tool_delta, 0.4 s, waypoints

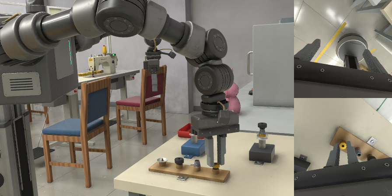R 158 307 792, 0 100 0, -96 0 -28, 19. L 25 197 1416, 0 100 0, -3 0 -100, 110. Camera 351, -1 17 99, 100 5 0

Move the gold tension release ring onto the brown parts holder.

R500500504500500500496 L500500500500500500500
